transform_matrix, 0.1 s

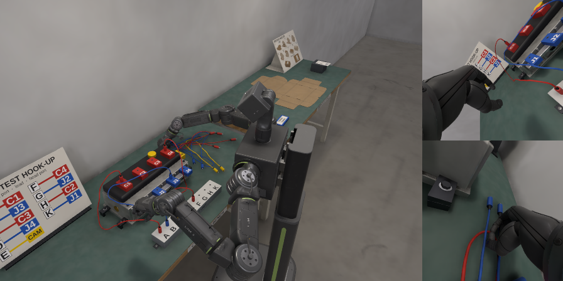R 652 -205 -2, 0 0 -100, 70 71 0, 0, tips 15 32 91, 16 44 92, 5 37 55, -8 34 49, -18 33 45. L 380 429 236, 30 11 -95, -92 29 -26, 14, tips 12 -21 104, 13 -59 105, 5 -36 62, -8 -34 56, -18 -33 50. Base. Camera -135 1075 1137, 29 -76 -58, -93 -36 1
right matrix: -0.710 0.704 0.003 0.652 0.704 0.710 0.003 -0.205 0.000 0.004 -1.000 -0.002; gripper: 0.000; thumb: 0.015 0.032 0.091; index: 0.016 0.044 0.092; middle: 0.005 0.037 0.055; ring: -0.008 0.034 0.049; little: -0.018 0.033 0.045
left matrix: -0.248 -0.921 0.301 0.380 -0.949 0.293 0.113 0.429 -0.192 -0.257 -0.947 0.236; gripper: 0.014; thumb: 0.012 -0.021 0.104; index: 0.013 -0.059 0.105; middle: 0.005 -0.036 0.062; ring: -0.008 -0.034 0.056; little: -0.018 -0.033 0.050
base: 0.000 0.000 0.000

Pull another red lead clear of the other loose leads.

right matrix: -0.710 0.704 0.002 0.653 0.704 0.710 0.003 -0.206 0.000 0.004 -1.000 0.009; thumb: 0.016 0.046 0.082; index: 0.019 0.033 0.084; middle: 0.005 0.038 0.052; ring: -0.009 0.035 0.048; little: -0.018 0.034 0.044
left matrix: -0.248 -0.921 0.302 0.381 -0.949 0.293 0.115 0.428 -0.194 -0.258 -0.947 0.236; thumb: 0.012 -0.020 0.104; ring: -0.008 -0.033 0.056; little: -0.018 -0.033 0.049
